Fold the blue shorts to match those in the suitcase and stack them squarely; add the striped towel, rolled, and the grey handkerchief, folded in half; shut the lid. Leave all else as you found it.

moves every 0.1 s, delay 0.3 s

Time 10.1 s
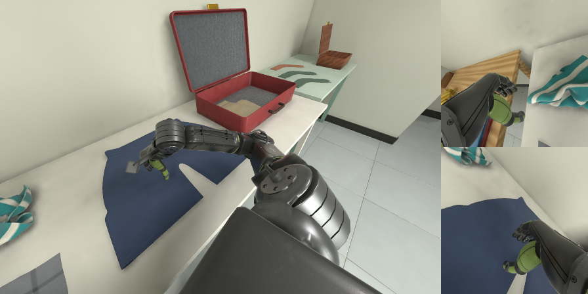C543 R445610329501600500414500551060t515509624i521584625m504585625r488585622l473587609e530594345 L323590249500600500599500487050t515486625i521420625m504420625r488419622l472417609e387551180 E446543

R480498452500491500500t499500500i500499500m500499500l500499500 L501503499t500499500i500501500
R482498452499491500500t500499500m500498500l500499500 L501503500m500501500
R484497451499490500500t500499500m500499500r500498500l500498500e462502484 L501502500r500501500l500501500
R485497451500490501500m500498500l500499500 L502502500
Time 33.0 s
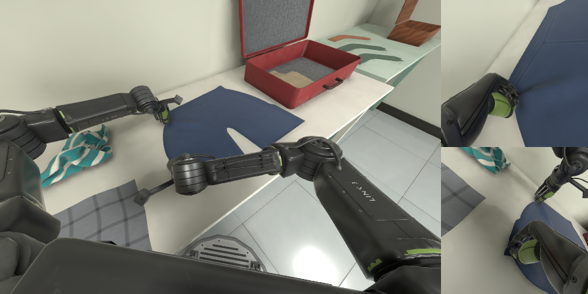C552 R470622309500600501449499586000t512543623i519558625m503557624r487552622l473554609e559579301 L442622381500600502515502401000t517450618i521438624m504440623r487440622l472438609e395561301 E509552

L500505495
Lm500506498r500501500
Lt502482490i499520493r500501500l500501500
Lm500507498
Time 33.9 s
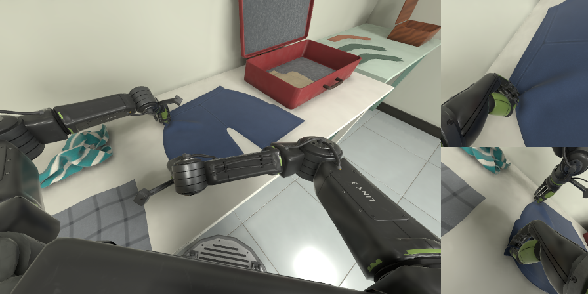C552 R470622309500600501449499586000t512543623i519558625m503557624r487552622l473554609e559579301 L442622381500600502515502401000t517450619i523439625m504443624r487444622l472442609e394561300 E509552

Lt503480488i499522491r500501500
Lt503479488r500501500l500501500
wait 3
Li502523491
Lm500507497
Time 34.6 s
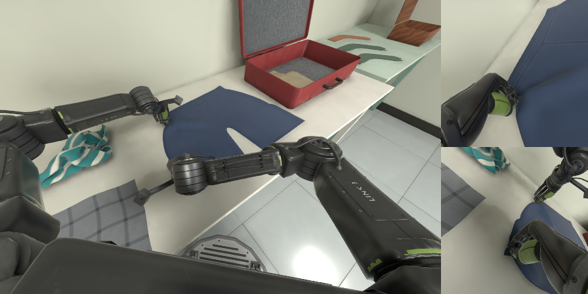C552 R470622309499600501449499586000t512543623i519558625m503557624r487552622l473554609e559579301 L443622380500600502515502401000t515449619i518438626m504444624r487446622l472444609e394561300 E509552

R502501500 L500504498
R503499500 L502501498r500501500l500501500
R503496500 L503498498
R503493501 L504496499
R503491500 L504493500m501504499r500501500l500501500
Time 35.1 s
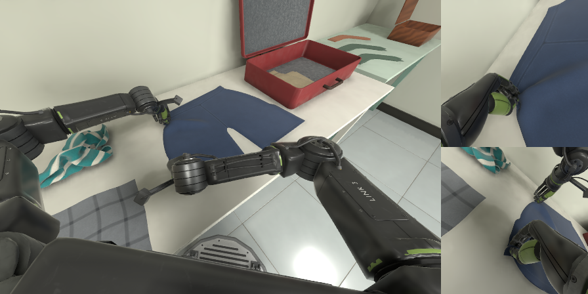C552 R470622309500600501449499586000t512543623i519558625m503557624r487552622l473554609e560579301 L442621380500600501515501401000t517448619i524440626m504447623r487446622l472444609e394561300 E509552

R503490500 L503491500t504484491i495519492
R502490500 L503490500
R502492500 L503492500
R502494500 L502494500i497521491
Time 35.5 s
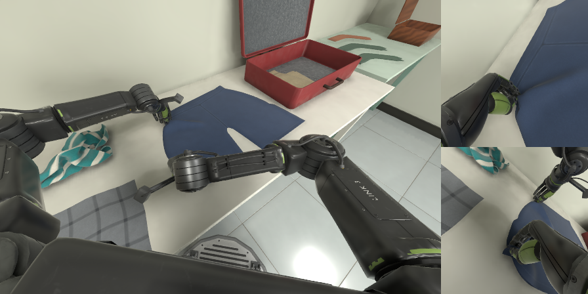C552 R471619309500600501449499586000t512543623i519558625m503557624r487552622l473554609e560577301 L443619380500600501515501401000t515444617i524442625m504447623r487448622l472446609e395560300 E509552

R502496500 L501495500t505484490r500501500
Lm501506497l500501500
Li503526489
hold
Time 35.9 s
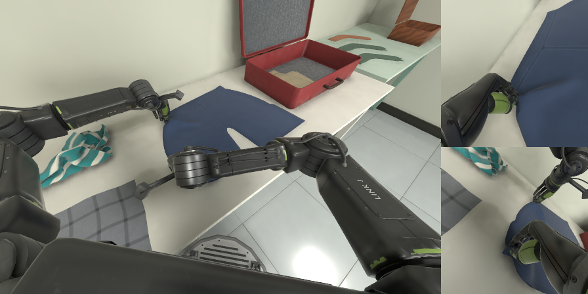C552 R472617309500600501449500586000t512543623i519558625m503557624r487553622l473554609e561576302 L444617380500600500515500401000t514443617i517438627m504446623r487448622l472446609e395559301 E509552

hold
L500496501500499500500t503486492i503524491m500504498
L499492503500496500500t502500499i503518494m500500499r500496500l500496500
L498489507500492500500t500519506i503503498m500491502r500492500l500492500
L496489511500488500500t499523506i501500498m500492502r500492500
L496492514500487501500t499528506i501491500m500490502r500490500l500490500
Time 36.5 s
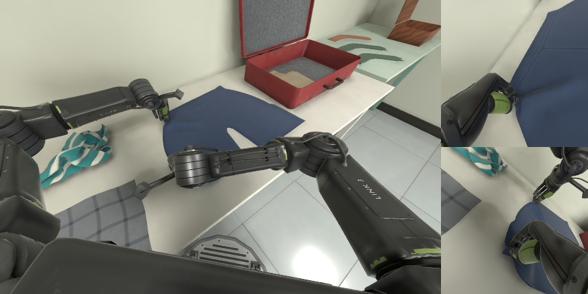C552 R472617309500600501449500586000t512543623i519558625m503557624r487553622l473554609e561576302 L444616381500600500516500401000t516443618i519438627m504447623r488448622l472447609e396559301 E509552

L495494515500486501500t499513502i500495500r500494500
L494495516500486500500t500512500i500490500m500489500r500490500l501488500
L494495517501487500500t500504500i500497500m500495500r500494500l501495500
L494496516501489501500t500509500i500492500m500491500r500491500l500491500
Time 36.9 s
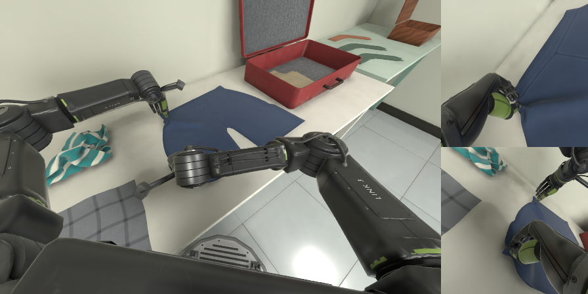C552 R472617309500600501449500586000t512543623i519558625m503557624r487553622l473554609e561576302 L442613386500600500533500406018t515469624i521435625m504437625r487437621l472436609e401558306 E509552

L494497516500490501500t500505500m500495500l500495500
L495498513500492500500t500506500i500494500m500494500r500494500l500494500
L497499508501494500500
L499499503
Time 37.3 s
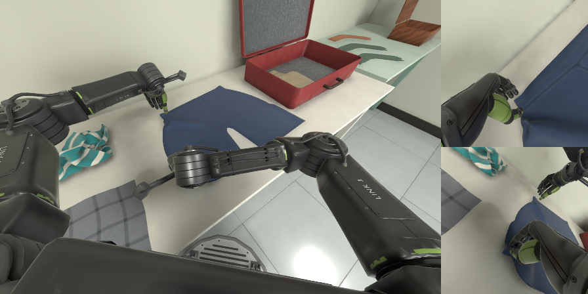C552 R472617309500600501449500586000t512543623i519558625m503557624r487553622l473554609e561576302 L439612394500600500550500413035t515478624i521428625m504428625r487427622l472425610e408558310 E509552

hold
L501498499500500500500
hold
hold
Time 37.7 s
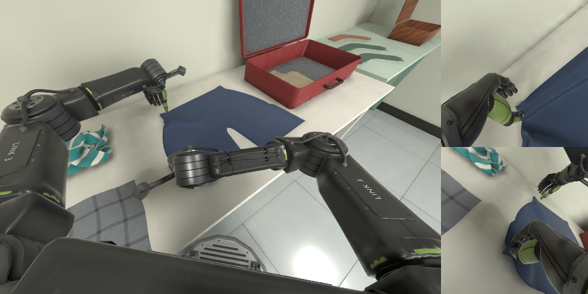C552 R472617309500600501449500586000t512543623i519558625m503557624r487553622l473554609e561576301 L437612397500600500556500417043t515482624i521424625m504424625r487423622l473421609e410558312 E509552

L500502499t500499500i500501500m500501500r500501500l500501500
L500505498499500500500i499500500m499500500r500503500l500503500
L499509497498500499500t500492500i500503500m500502500
L500511496t500497500i500503500m500504500r500503500l500503500
L500512496499499499500t501490498i500506499
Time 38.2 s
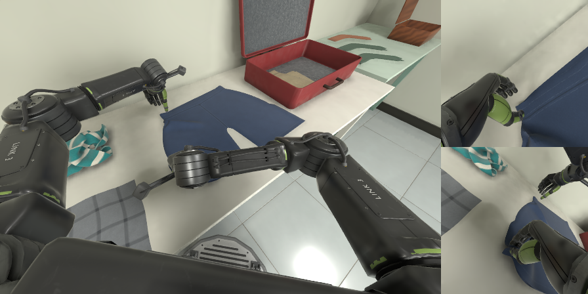C552 R472617309500600501449500586000t512543623i519558625m503557624r487553622l473554609e561576302 L437613397500600500556500417043t515482624i521424625m504424625r487424622l473422609e410559312 E509552

L500512497t500501500i501500500m501500500
L501509498i500499500m500501500
L501506499t499505501i500499501m500501500
L501503499m500501500
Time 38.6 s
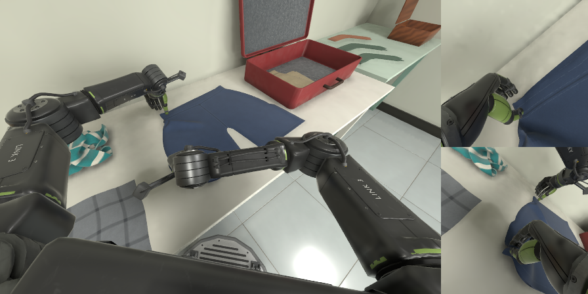C552 R472617309500600501449500586000t512543623i519558625m503557624r487553622l473554609e561576302 L437618396502600497557497418031t516474623i521429625m504427625r487427622l472425609e410561312 E509552

Lt500501500
hold
hold
L501499499
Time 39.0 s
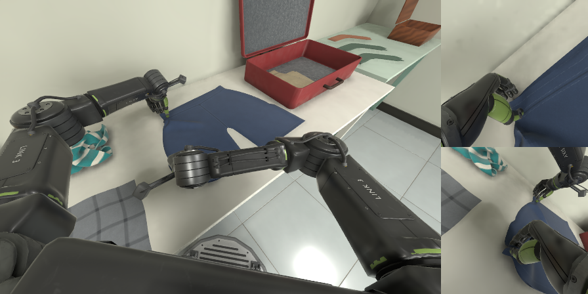C552 R472617309500600501449500586000t512543623i519558625m503557624r487553622l473554609e561576301 L437621396502600498557497418036t515478624i521427626m504428625r487427622l472425609e410562312 E509552

L501500499
L501502499
L501503499
L501503498
L501503498
L501503499499500500500
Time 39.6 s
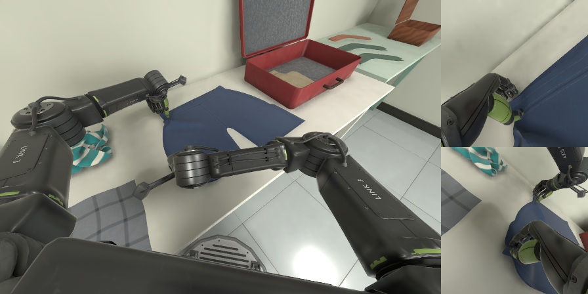C552 R472617309500600501449500586000t512543623i519558625m503557624r487553622l473554609e561576302 L437622396502600498557497418036t515479624i521428626m504428625r487427622l472425609e411562312 E509552

hold
L501504498
Li500499499
L501503498
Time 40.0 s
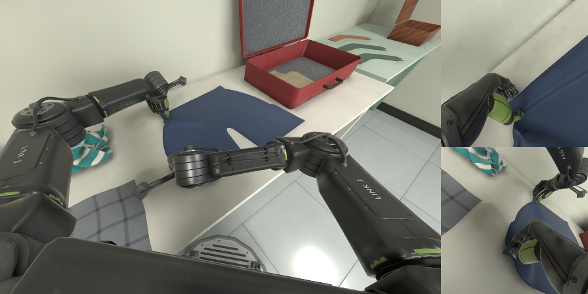C552 R472617309500600501449499586000t512543623i519558625m503557624r487553622l473554609e560576302 L437622397502600498557497418036t515479624i521428626m504428625r487427622l472425609e411562312 E509552

Lt501501501
hold
Li500500501
hold
Lt501497500i500499501r500505500l500505500
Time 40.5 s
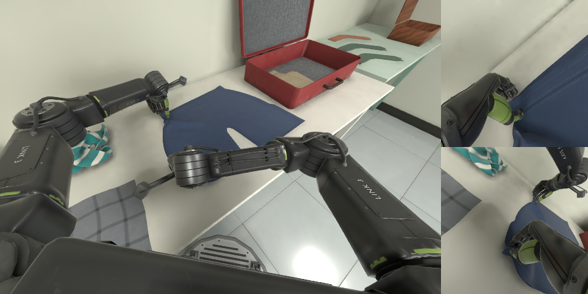C552 R472617309500600501449500586000t512543623i519558625m503557624r487553622l473554609e561576302 L437622396502600497557497418036t514478625i521427625m504428625r487427622l472425609e411562312 E509552

L500503499t501491498i500503499m500503499
L499503500t502483496i500507499m500505499r500504500l500504500
Lt502476493i500512498m500507499r500502500l500502500
L500503499t503470488i500517496m500509498r500502500l500502500
L500503499t502479491i500515496m500508498r500503500l500503500
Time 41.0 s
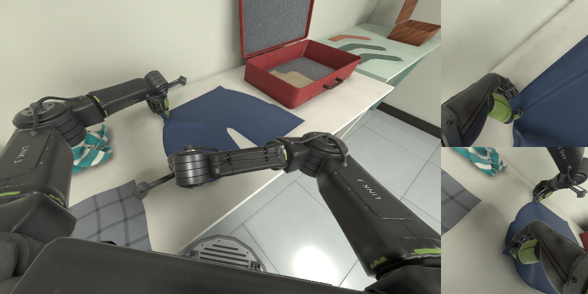C552 R472617309500600501449500586000t512543623i519558625m503557624r487553622l473554609e560576302 L437622397502600497557497418029t515473624i521428625m504429625r487432622l472430609e411562312 E509552

Lt501490496m500506498r500505500l500505500
L500502500t500496500i499507499m500503500r500505500l500505500
Lt500497500r500504500l500504500
L499503500t500499500i500505499r500503500l500503500
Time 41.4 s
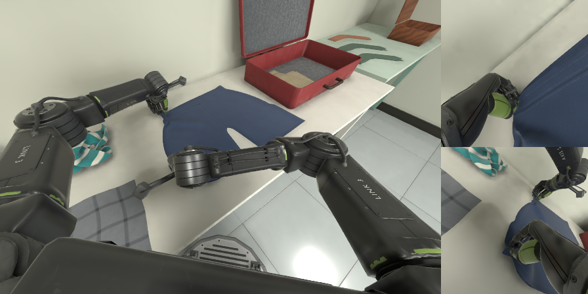C552 R472617309500600501449499586000t512543623i519558625m503557624r487553622l473554609e561576302 L437622397502600498557497418000t517451618i521438623m504439623r487436622l472434610e411563312 E509552

L499503500t501498500m500502500r500503500l500503500
L499503500t501500501i500503500
Lt501493498i500506499m500503500r500502500
L500503500t502490495i499506498m500504499r500502500l500502500
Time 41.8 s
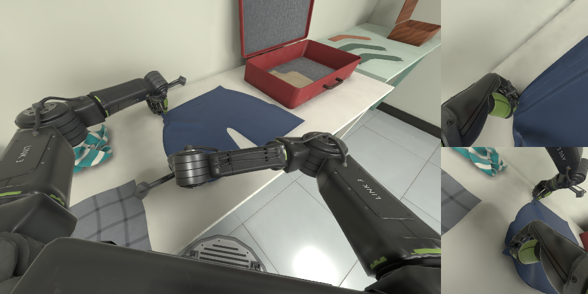C552 R471617309500600501449500586000t512543623i519558625m503557624r487553622l473554609e560576302 L436622398502600498557497418000t516454620i521441623m504441623r487440622l472439610e411563312 E509552

L499503500t503483491i499510496m500506498r500502500
L499503500t502484492r500502500l500502500
L499503500t503479490i500512496m500506498
L498503500t504478488i500513495m501506497
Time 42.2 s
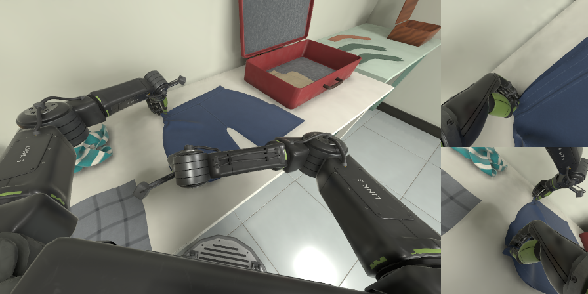C552 R471617309500600501449499586000t512543623i519558625m503557624r487553622l473554609e560576302 L436622398502600498557497418000t516454620i521443623m504443624r487443622l472441610e412563313 E509552

L498503501t503480489m501507498r500501500l501501500
Lt503480489i499512495r500502500l500502500
hold
Lm500507497
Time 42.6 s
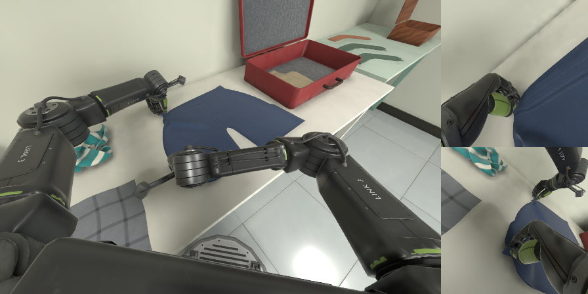C552 R471617309500600501449500586000t512543623i519558625m503557624r487553622l473554609e560576302 L436623399502600497557497418000t516450619i521446623m504444623r487444622l472442610e412563313 E509552

L499503500i498513495
Lt504479488
L499503499t504479488i499514494m501508497
Lr500501500l501501500
hold
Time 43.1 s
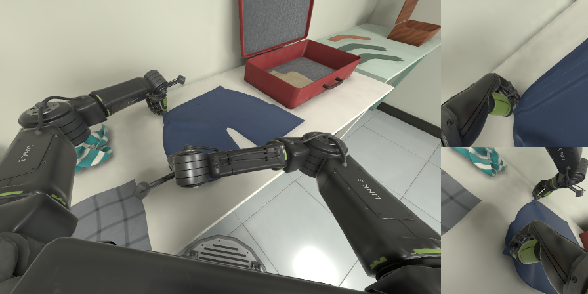C552 R471617310500600501449499586000t512543623i519558625m503557624r487553622l473554609e560576302 L435622399502600498557497418000t515450620i520445624m503444624r488446622l472444610e412563313 E509552

hold
L501501499
L501499499
L501496499
L501493499
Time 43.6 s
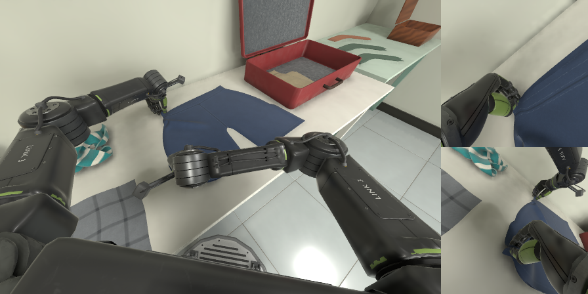C552 R471617309500600501449500586000t512543623i519558625m503557624r487553622l473554609e560576302 L435622399502600498557497418000t516450620i522445624m504445624r488447622l473445610e412563313 E509552

R501498499 L502490499
L502489498m501509496
L502490498
L502491499
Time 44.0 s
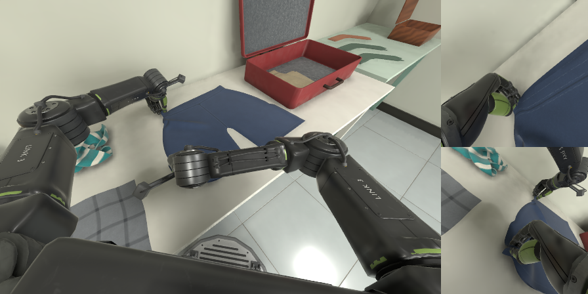C552 R472617309500600500449500586000t512543623i519558625m503557624r487552622l473554609e561576301 L436621399502600497557497418000t516449619i522444624m504444624r488447622l473445610e412562313 E509552

L502492500
L501493499
L501496499
Lt503480488
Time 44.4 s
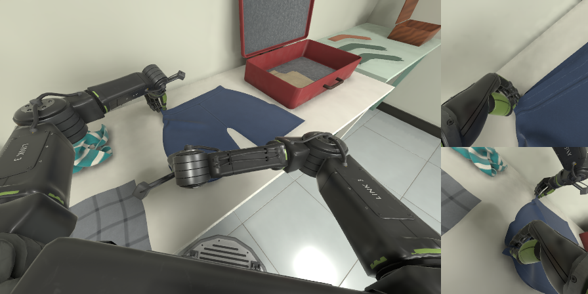C552 R472616309500600501449500586000t512543623i519558625m503557624r487553622l473554609e561576302 L436618399502600497557497418000t516449619i522444624m504444625r488447622l473445610e412561313 E509552

hold
hold
hold
R501495499 L500497498
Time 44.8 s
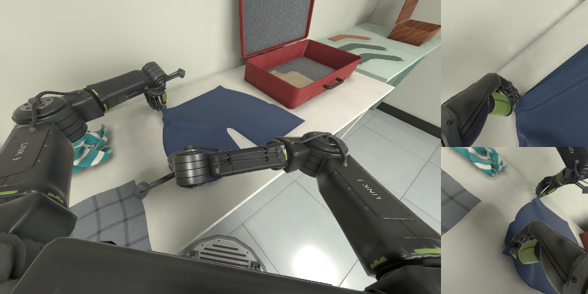C552 R472616309500600501449500586000t512543623i519558625m503557624r487553622l473554609e561576301 L436616399502600497557497418000t516449619i522444624m504444625r488447622l473445610e412560313 E509552

R501491498500500501500 L499495498
R501486498499500502500 L497493498
R501484499499500502500 L497492498500500501500
R501482499499500502500e502484504 L497491498
R502481498499500502500e504475506 L496491498500500502500
R502481498499500502500e502480504 L496491498
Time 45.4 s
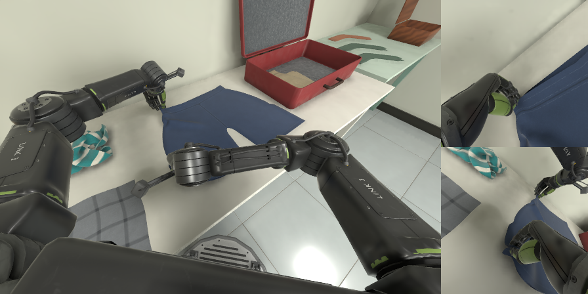C552 R472612309498600500450499586000t512543623i519558625m503557624r487553622l473554609e561574302 L436615399502600497557497418000t516449619i522444624m504444625r488447622l473445610e411559312 E509552

R501482499499500502500e502489502 L497492497
R501481499499499502500 L497491498500501501500
R502481498498499502500 L497491498
R502481499 L497491498500500501500
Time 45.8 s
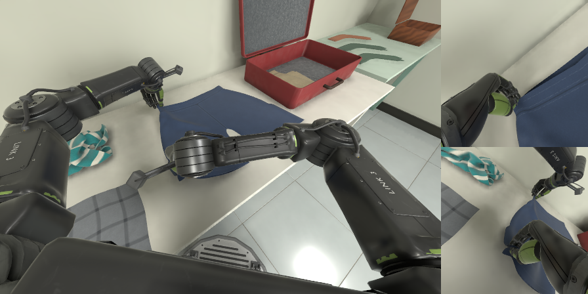C552 R472605309495600498450499586000t512543623i519558625m503557624r487553622l473554609e563567304 L434612398500600497557498418000t516449619i522444624m504444625r488447622l473445610e410558312 E509552

R501482499499500502500 L497491498
R501482498499500502500 L496491498500500502500
R502482498499500502500 L496492497
R502481499499500502500 L497492497
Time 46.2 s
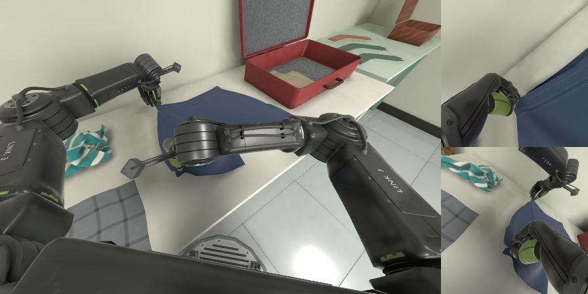C552 R472597308493600496449500586000t512543623i519558625m503557624r487553622l473554609e564564304 L432609398498600497557498418000t516449619i522444624m504444625r488447622l473445610e409556311 E509552

R501482499499500502500 L497492498500500501500
R501485499499500501500 L498492499
R501489498499500501500 L499494498
L500496498
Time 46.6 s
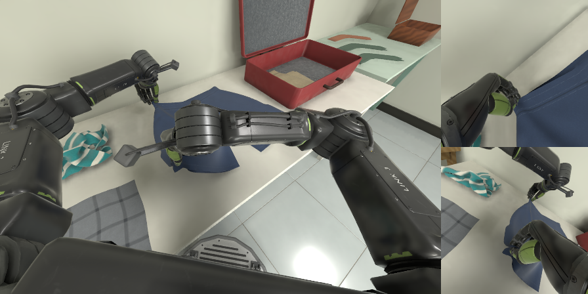C552 R472591308490599494449500586000t512543623i519558625m503557624r487553622l473554609e564562304 L430606397497600497557499418000t516449619i522444624m504444625r488447622l473445610e408555311 E509552

hold
hold
hold
hold
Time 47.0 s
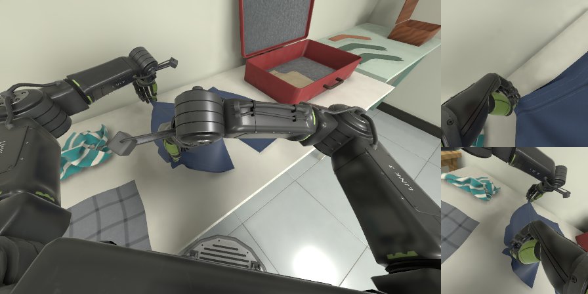C552 R472586308488599493449500586000t512543623i519558625m503557624r487553622l473554609e564560304 L430604397496600497557499418000t516449619i522444624m504444625r488447622l473445610e408554311 E509552

hold
B503497500
B509490500
B518482500
L504499501500500501500 B526474500
B533466500
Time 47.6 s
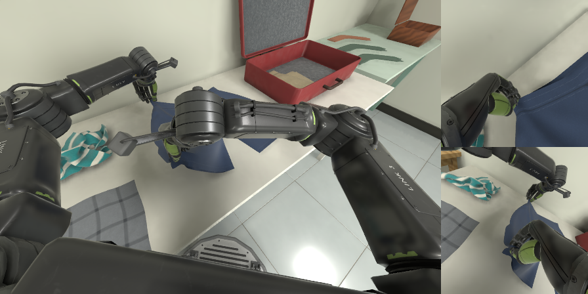C552 R472586308488599493449500586000t512543623i519558625m503557624r487553622l473554609e565560305 L430604397496600497557499418000t516449619i522444624m504444625r488447622l473445610e408554311 E509552

B538460500
B542457500
B544455500
B545454500
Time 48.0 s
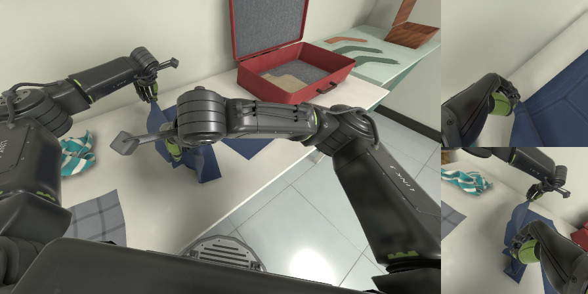C552 R473586308488599493449500586000t512543623i519558625m503557624r487553622l473554609e565560305 L430604397496600497557500418000t516449619i522444624m504444625r488447622l473445610e409554311 E509552

B544455500
B541458500
R500498498 B537462500
B531467500
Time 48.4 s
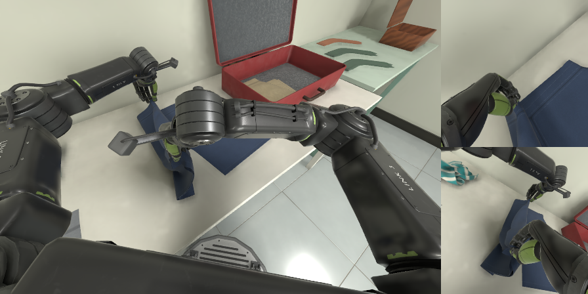C552 R472586308488599493449500586000t512543623i519558625m503557624r487553622l473554609e564560304 L430604397496600497557500418000t516449619i522444624m504444625r488447622l473445610e408554311 E509552

B524475500
B516484500
B508492500
hold
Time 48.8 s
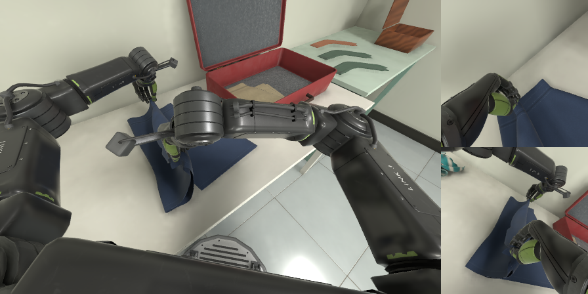C552 R472586307488599493449500586000t512543623i519558625m503557624r487553622l473554609e561560303 L429604396496600496557500418000t516449619i522444624m504444625r488447622l473445610e405554309 E508552

hold
hold
hold
hold
